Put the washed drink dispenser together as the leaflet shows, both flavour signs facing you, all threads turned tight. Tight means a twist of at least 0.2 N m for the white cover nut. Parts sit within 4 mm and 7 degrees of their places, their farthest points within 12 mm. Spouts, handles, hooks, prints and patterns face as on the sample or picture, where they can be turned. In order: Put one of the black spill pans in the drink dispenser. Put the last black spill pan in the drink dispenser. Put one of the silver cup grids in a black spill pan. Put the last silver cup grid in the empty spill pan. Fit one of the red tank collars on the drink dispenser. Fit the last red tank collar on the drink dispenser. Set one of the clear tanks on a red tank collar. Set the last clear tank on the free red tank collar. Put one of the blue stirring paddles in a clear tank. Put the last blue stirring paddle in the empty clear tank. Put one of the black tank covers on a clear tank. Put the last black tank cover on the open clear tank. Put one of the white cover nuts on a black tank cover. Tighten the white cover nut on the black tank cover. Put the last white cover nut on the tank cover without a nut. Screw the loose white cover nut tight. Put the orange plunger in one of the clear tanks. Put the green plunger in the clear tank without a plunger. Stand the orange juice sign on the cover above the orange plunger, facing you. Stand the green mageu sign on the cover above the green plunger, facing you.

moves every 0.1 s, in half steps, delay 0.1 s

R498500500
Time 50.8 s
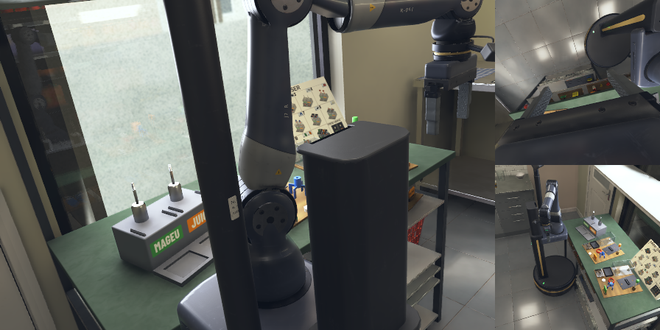C522 R591569447500600500422500437110e511499425

R498494502
R498480502e500482500
R500466500e500464500
R500464500e500460500
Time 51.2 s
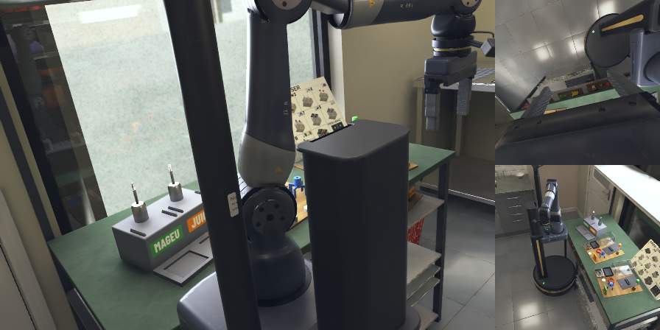C522 R591566447500600500422500437110e511497425

R498474500e500470500
R498488502
hold
hold
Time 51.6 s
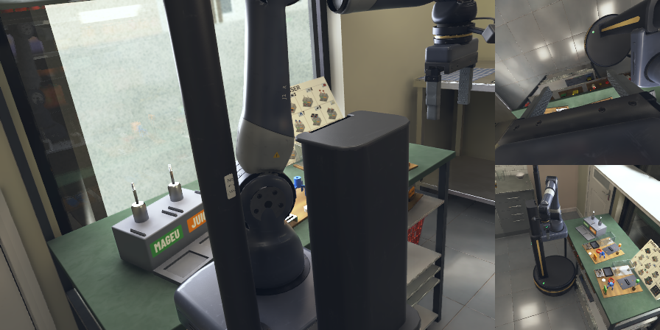C522 R591562447500600500422500437110e511491425

hold
hold
B496497500
B486490500
B474480500
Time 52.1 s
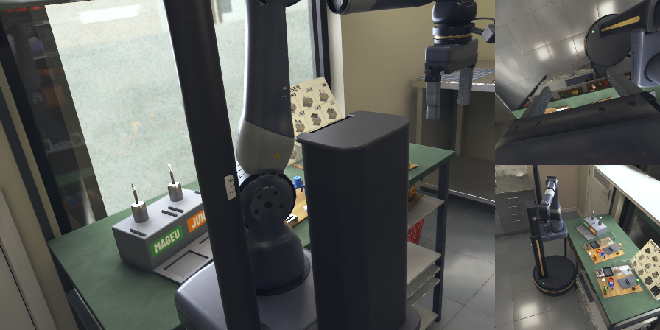C522 R592562447500600500422500437110e514491424

B463472500
B458467500
B458468500
B464472500
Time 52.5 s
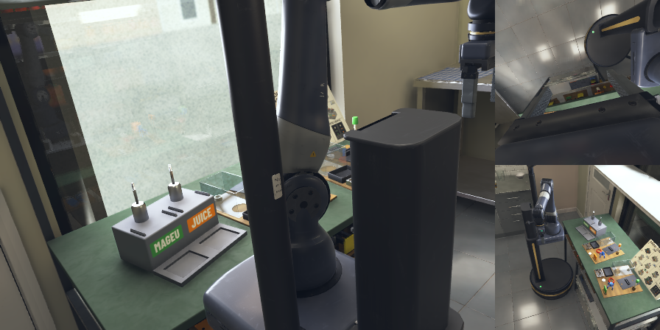C522 R612562442500600500422500437110e535491420

B474480500
B487490500
B496494500
B499486500
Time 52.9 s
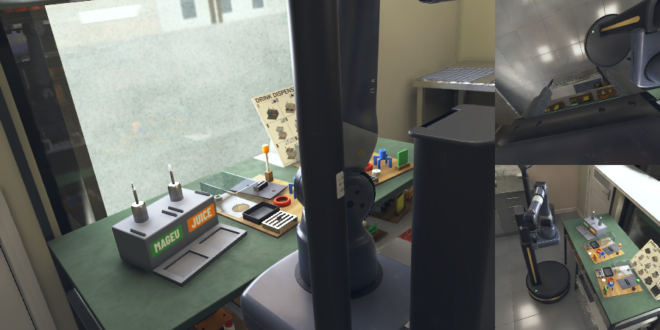C522 R624562440500600500422500437110e544491418

B498472500
B496458500
B495449500
B495442500
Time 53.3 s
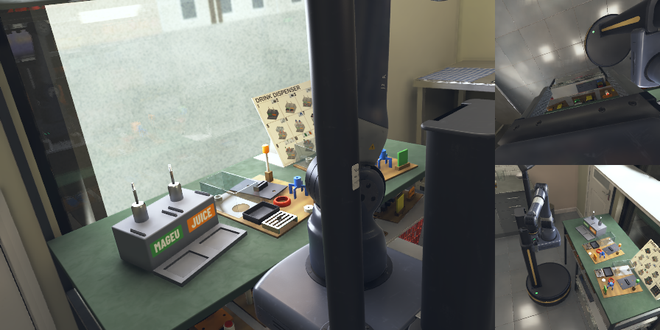C522 R635562447500600500422500437110e558491427

B495438500
B494439500
B494441500
B495447500
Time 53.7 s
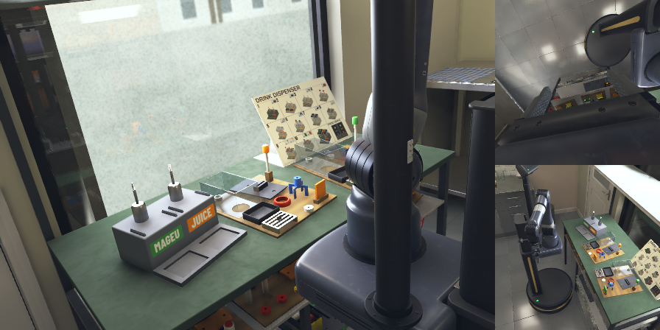C522 R654562461500600500422500437110e574491438

B496455500
B497466501
B498478501
hold
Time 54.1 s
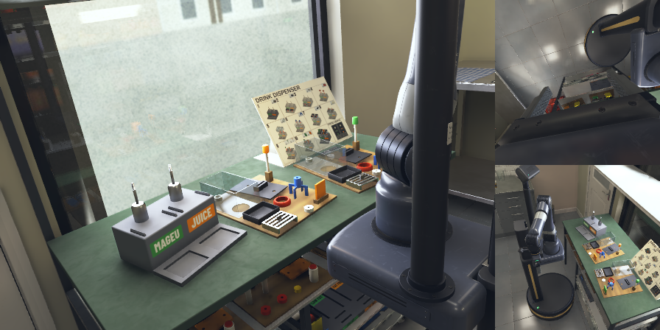C522 R672562473500600500422500437110e592491451

hold
hold
hold
hold
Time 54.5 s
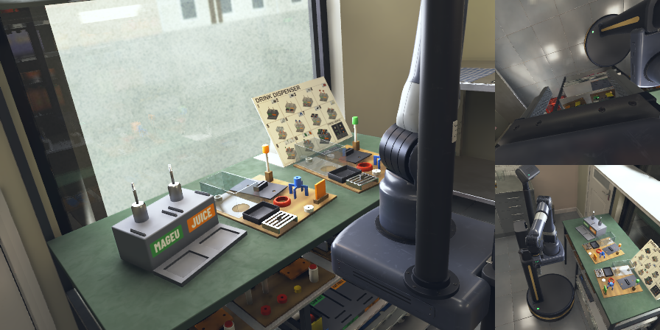C522 R672562473500600500422500437110e592491451

hold
R498498500
hold
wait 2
E510497
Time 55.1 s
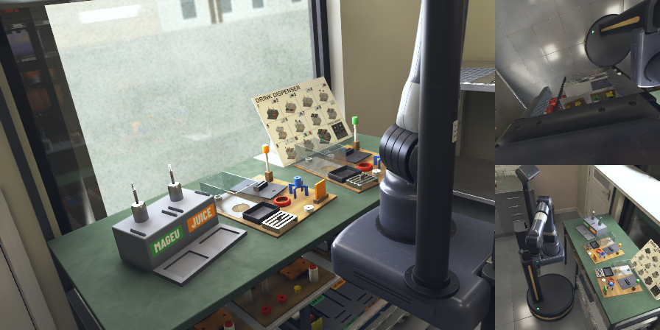C522 R672562473500600500422500437110e592491451

E536490
E569481
E596473
E606470
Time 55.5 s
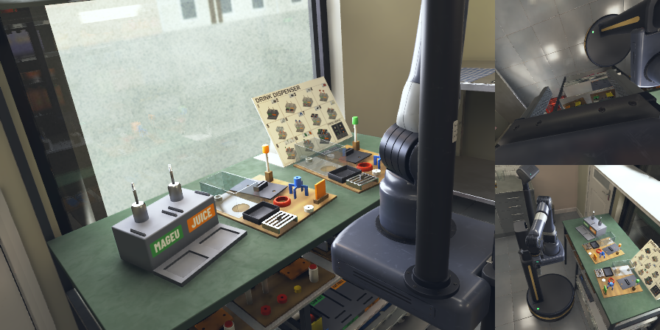C522 R672562473500600500422500437110e592491451

E594473
E565482
hold
hold
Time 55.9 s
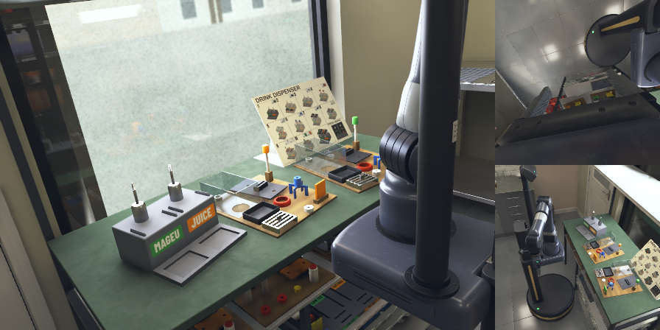C522 R672562473500600500422500437110e592491451

hold
hold
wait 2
R485506514
R471516528
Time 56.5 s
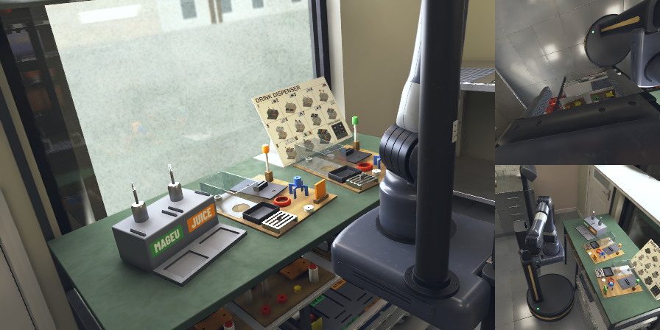C522 R672562473500600500422500437110e592491451

R453526548500502500500
R440534563
R430540573502502501500
R426542576
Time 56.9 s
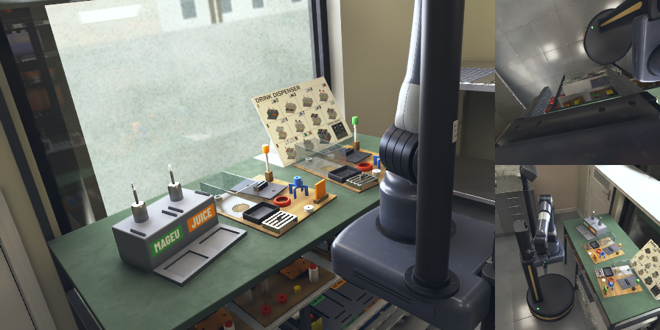C522 R663567482500600500422500438110e588490451

R426542576502504501500
R425542577
R428542577503502502500
R427542578503502502500
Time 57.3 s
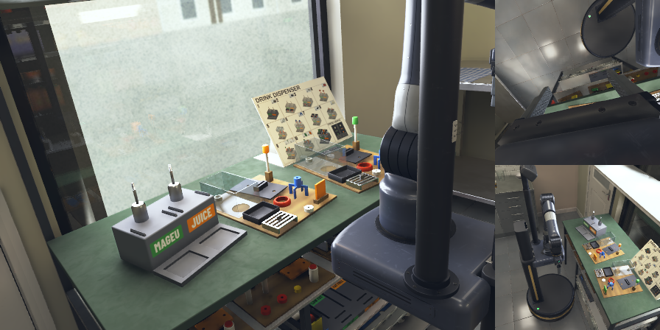C522 R646578500500600501420500439110e584490453

R425544577502504501500
R426542576
R428542577502502501500
R428544577503502502500
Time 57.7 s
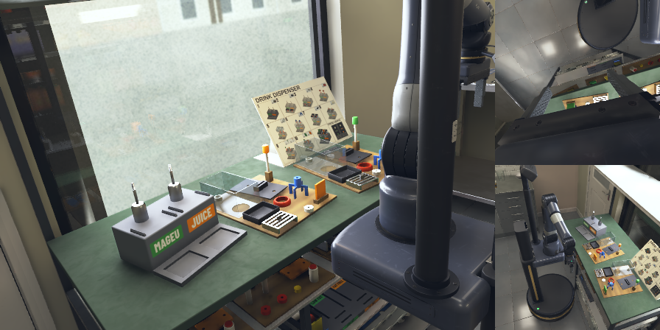C522 R630587517499600502419500441110e585491459

R426544576503502502500
R426542576502502501500
R428542577502502501500
R428544577502504504500
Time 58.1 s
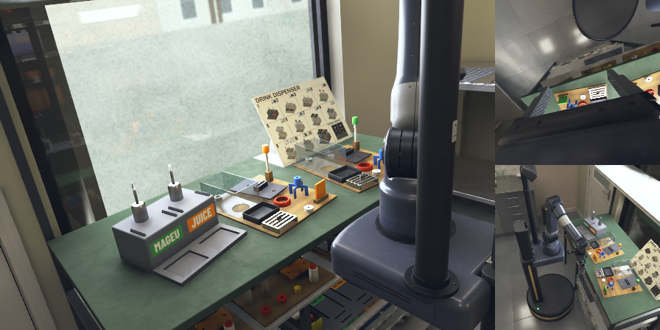C522 R616595531499600502418500442110e585492466

R428544577
R429542575502502501500
R428544577502502501500
R427544578
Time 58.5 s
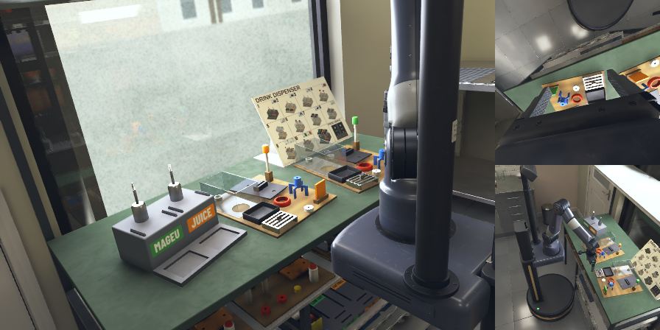C522 R599606550498600503417500444110e584499485

R428544577503502502500
R428544577503504502500
R430546573
R433550570502502501500
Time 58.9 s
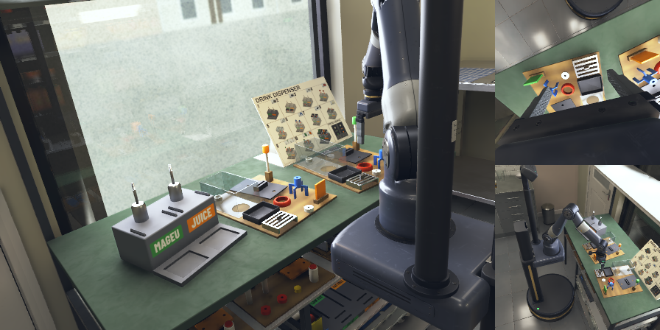C522 R585614564497600504416500446110e580505496

R435560570
R440566563503502499500
R456572547
R470572530502502501500
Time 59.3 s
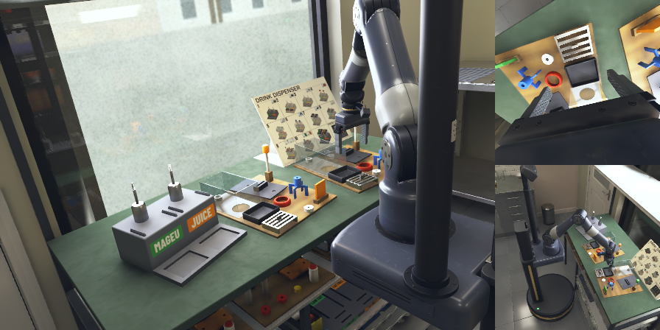C522 R571627579497600504415500447110e574517511

R487556515
R497536505
R501520498
R501510498
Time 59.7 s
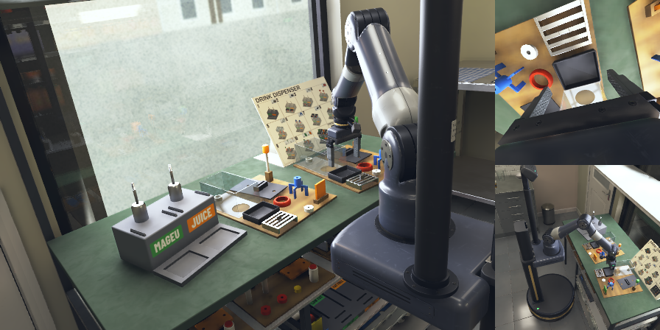C522 R567640584497600505415500448110e571526519

hold
hold
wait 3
R501496496
hold
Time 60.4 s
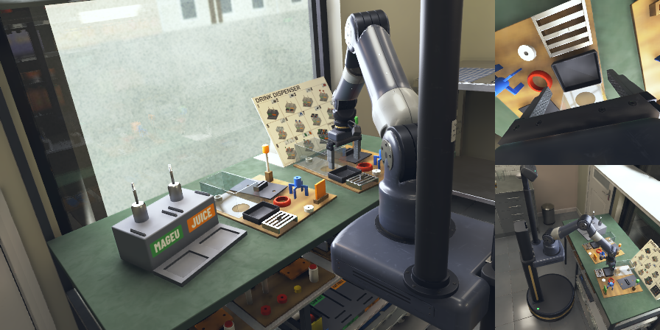C522 R567641584497600505415500448110e571526519

hold
hold
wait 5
R499516497502500501500
R498534496
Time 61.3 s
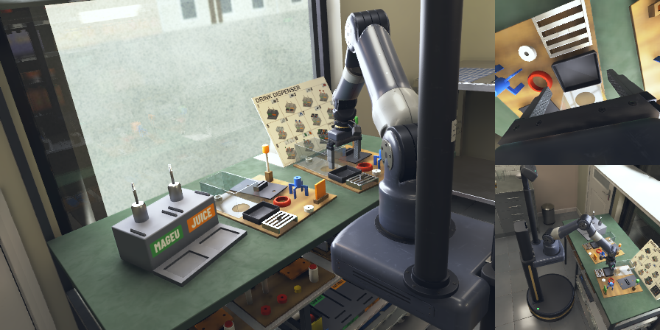C522 R567641584497600505415500448110e571526518

R498542496
R498540499
R500528500
R501516498
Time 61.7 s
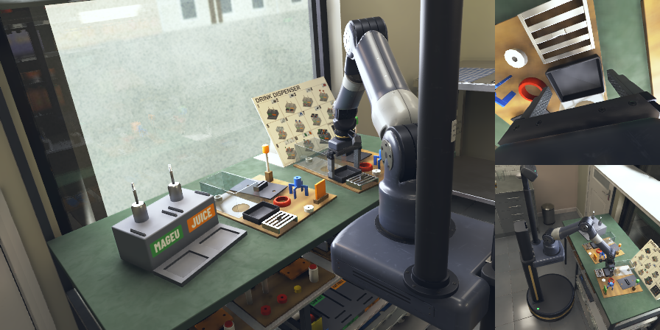C522 R566650584496600505415500448110e571530522

R501506498
hold
hold
R499498497500500500460
R499498497500500500460
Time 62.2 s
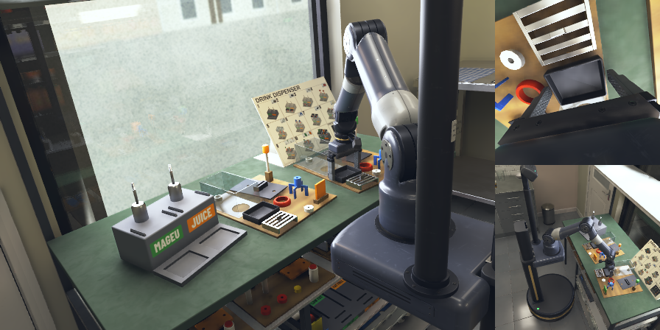C522 R567651584496600506415500448110e571532523

R501498498500500500460
R501498498500500500460
R501498498500500500490
R498498499500500500490
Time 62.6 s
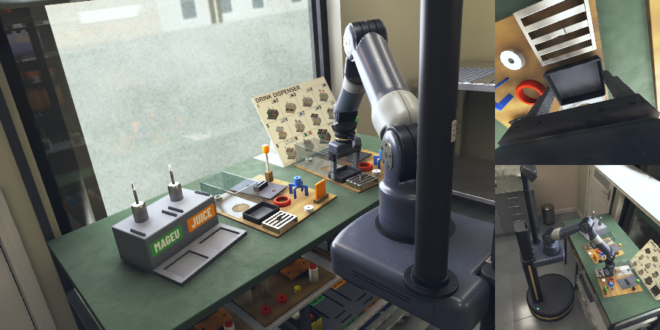C522 R567651584496600506415500448094e571532523

R500498500500500500490
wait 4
R499498497
hold
hold
hold
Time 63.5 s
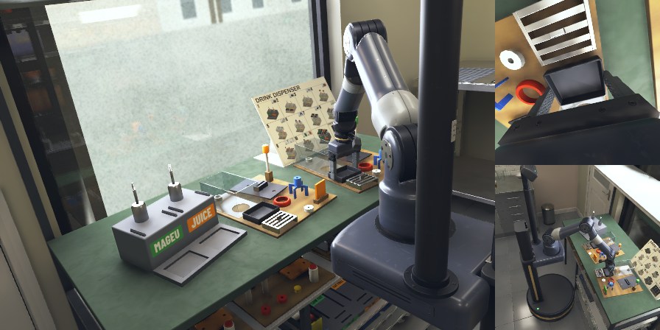C522 R566651584496600505415500448094e571532523

R501480498
R499456497
R492428487
R483412476500498500500
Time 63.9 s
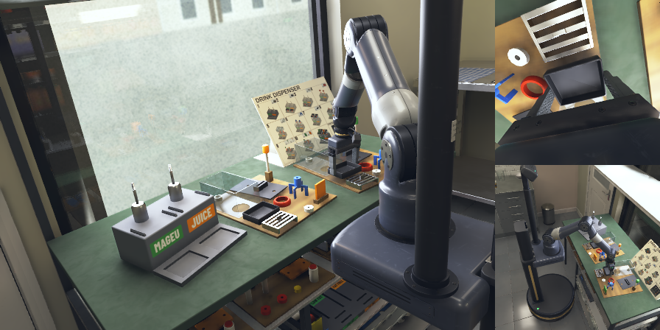C522 R566645583496600506415500448094e571529521

R467414456500494500500
R454424437500494500500
R443448420500494500500
R438468414500492500500
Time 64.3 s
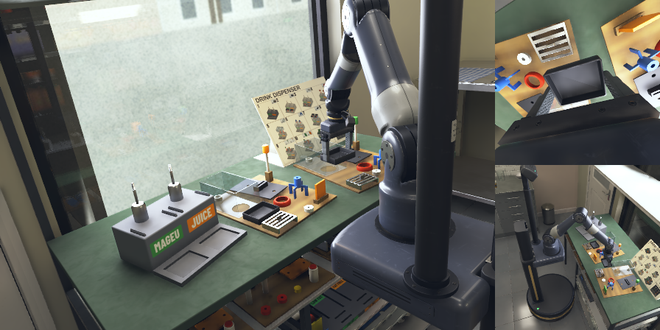C522 R556627570496600506417500444094e567512505

R433484410500492500500
R431494409500492500500
R429502410497492501500
R428502414497492501500
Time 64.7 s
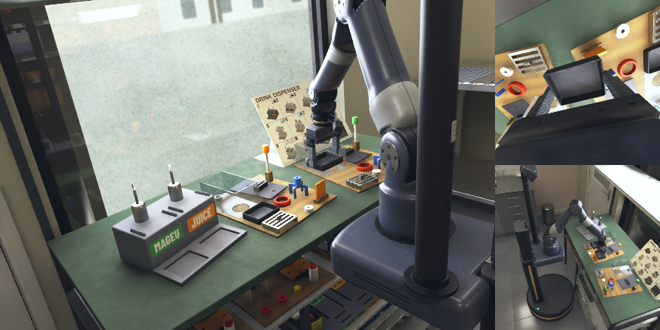C522 R541625551496600506421501439094e560505494

R424504416499492502500
R422504420500490500500
R418504425500490500500
R412502427499492502500
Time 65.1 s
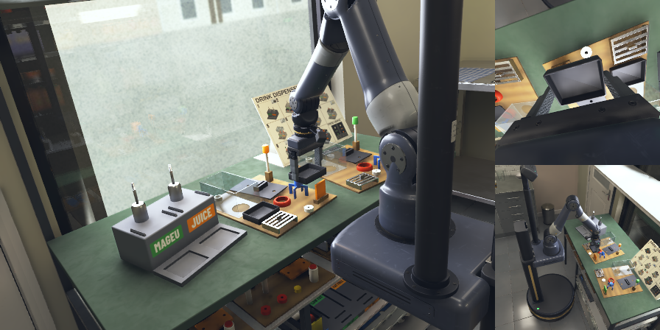C522 R524627534496600506425501434094e552502486

R413502433499492502500
R408504437499490502500
R404504442499490502500
R401504447499492502500
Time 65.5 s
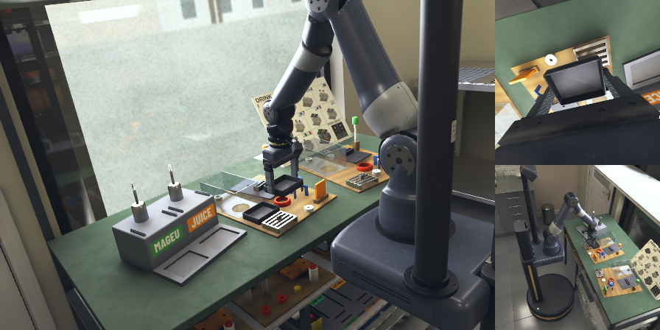C522 R504627520496600505430501429094e542503480

R399504453500492500500
R396504458500492500500
R396506460499492502500
R396512460499492502500
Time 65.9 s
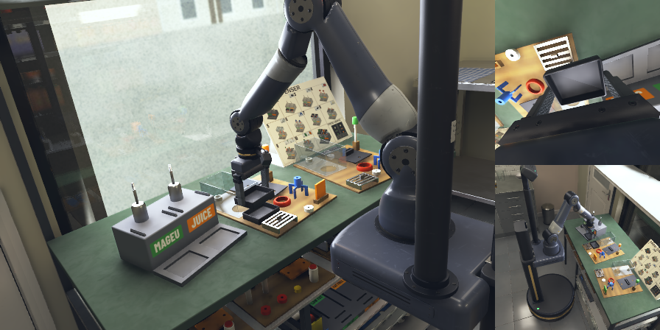C522 R484628512496600505433501426094e533506477

R400522463499492502500
R406532464501492503500
R425548471501492503500
R448556481
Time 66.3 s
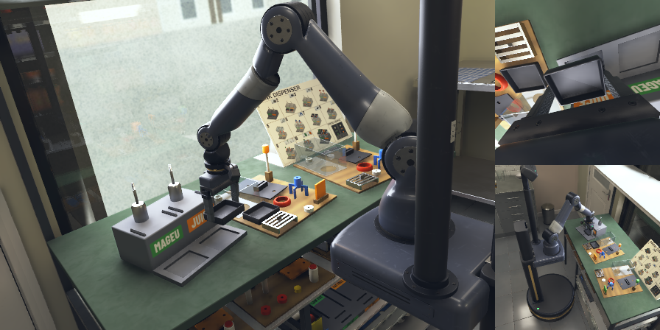C522 R461636503495600505438501421094e516517474

R474550492500498500500
R492534497
R503518499
R504510501
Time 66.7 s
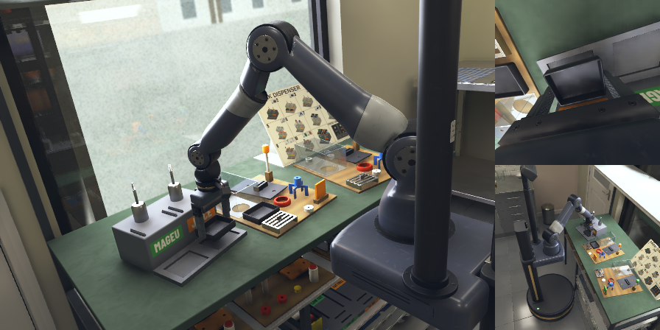C522 R457644502495600505439501421094e511523475

hold
hold
R503498499
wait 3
R504498501
hold
R503496502
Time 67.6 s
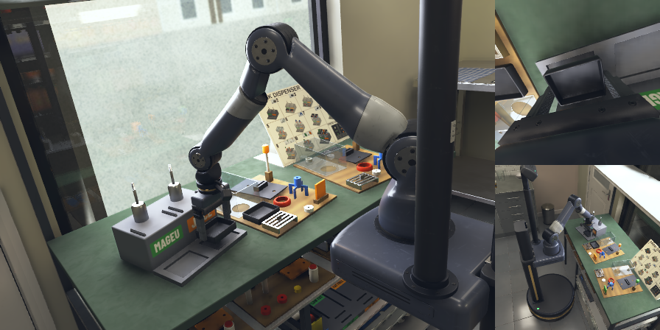C522 R458645502495600504439501421094e510523476

hold
hold
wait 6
R506508502
R509514501499500502500
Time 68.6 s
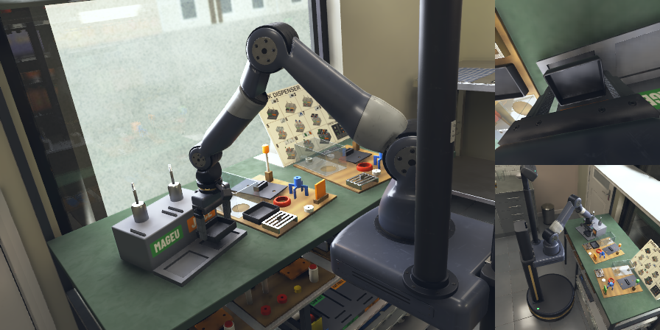C522 R458645502495600505439501421094e511523476

R509514501
R504510501
R503508499
R502506501
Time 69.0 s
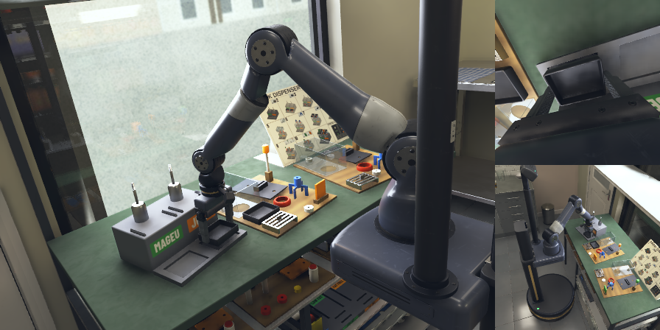C522 R459648502495600504439500421094e510525477

R502508501
R503508499
R503510499
R503510499
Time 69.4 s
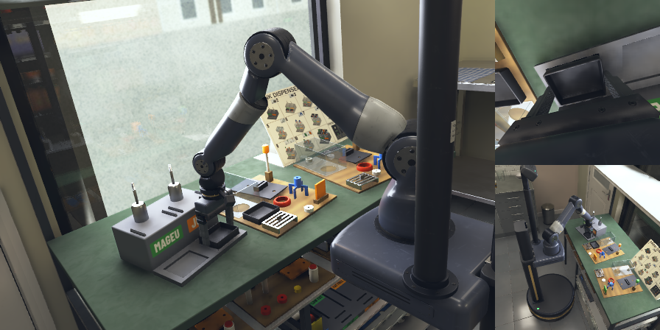C522 R459650502495600504439500421094e509526477

R503506499
hold
hold
hold
R503498499502500501510
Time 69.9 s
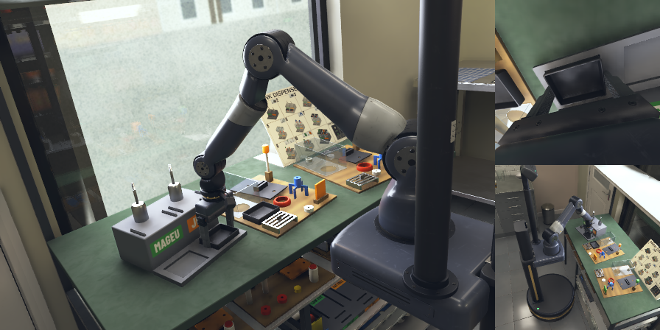C522 R459652502494600504439500421094e508527477

hold
hold
hold
R502496501
R502482501
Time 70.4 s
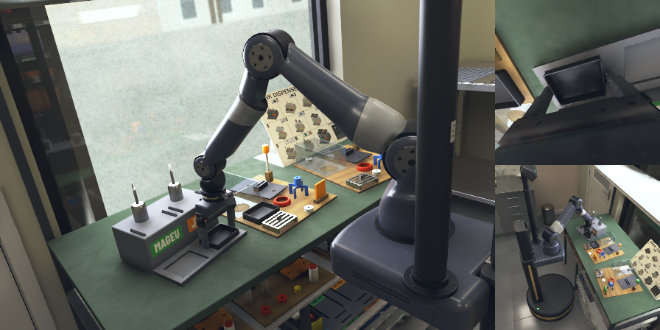C522 R459651502494600505439500421104e508527477

R503464502
R516446511
R532436524502504501503
R551444542501508503500
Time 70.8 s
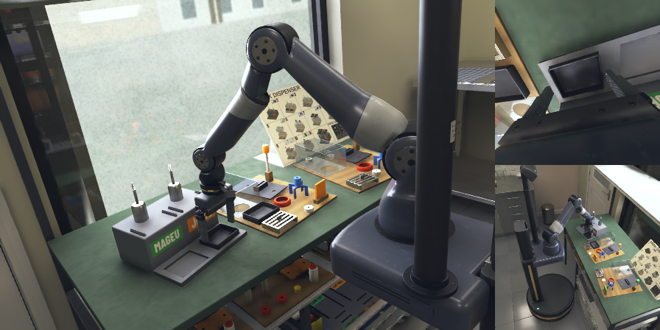C522 R461643504494600505439500421104e514520476

R565458557502508504500
R573472567502510504500
R577482568503510502500
R577490568503510502500
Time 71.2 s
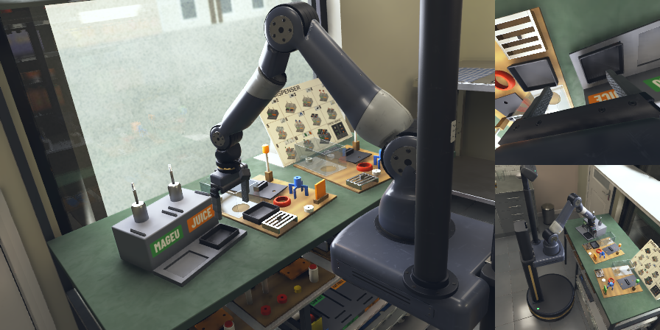C522 R474635516492599507433499425107e525513482

R575498564503510502500
R560514554503508502500
R543528537503506502500
R522530517
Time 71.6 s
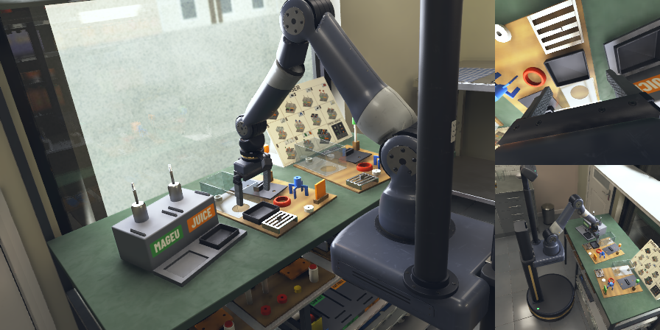C522 R487636528490599509429500429107e531512487

R508522506
R503514499
R501508498
hold
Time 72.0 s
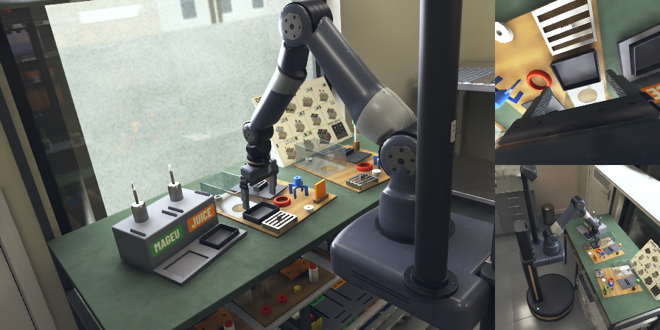C522 R490641530490599510428500430107e530515490

hold
hold
hold
R503514499
R501528498
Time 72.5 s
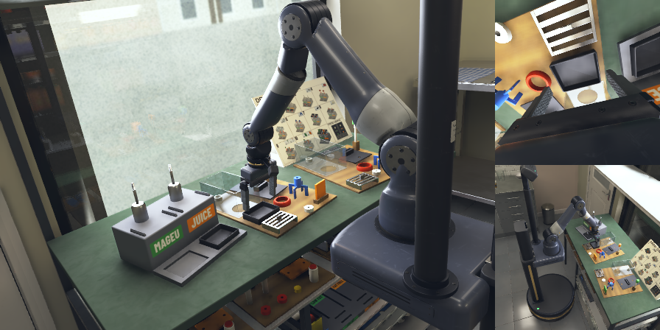C522 R490643530490599510428500430107e529516491

R500536500
R500534500
R503526499
R503514499
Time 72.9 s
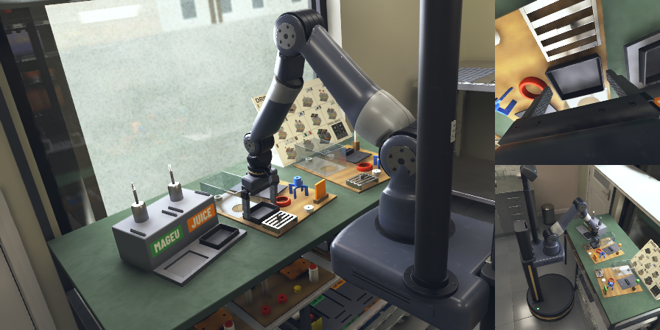C522 R490649530490599510428500430107e527519493

hold
hold
R501498498500500500460
R501498498500500500460
R503498499500500500460
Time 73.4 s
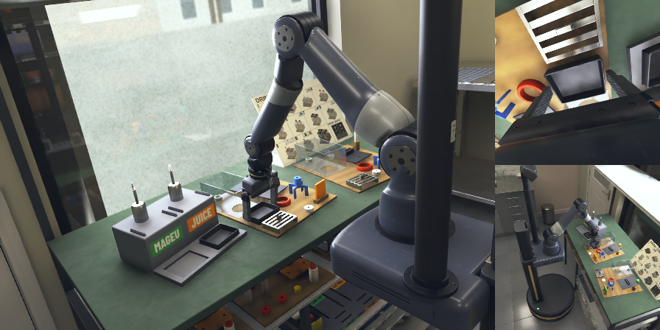C522 R490650530490599510428500430102e526520494

R503498499500500500460
R503498499500500500490
R501498498500500500490
R501498498500500500490
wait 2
